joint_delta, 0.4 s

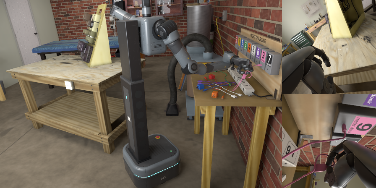R joints 19 16 -2 70 -64 -103 37, 480 -504 997, -64 -62 -45, 53 -78 33, 0, tips 17 36 107, 24 51 108, 6 44 67, -13 41 60. L joints 68 135 -98 130 -107 98 -23, 182 523 1061, -5 17 -98, 81 -56 -14, 14, tips 17 -25 108, 26 -67 109, 6 -44 75, -13 -40 66. Torso joints 755. Base. Camera -643 -1356 1438, 37 84 -39, 90 -43 -8

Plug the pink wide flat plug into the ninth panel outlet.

R526502499401491532638500t501503499i500497498m500500500r500500501 L500500500500500500500499t500500500i500500500m500499500r500500500 B500500500
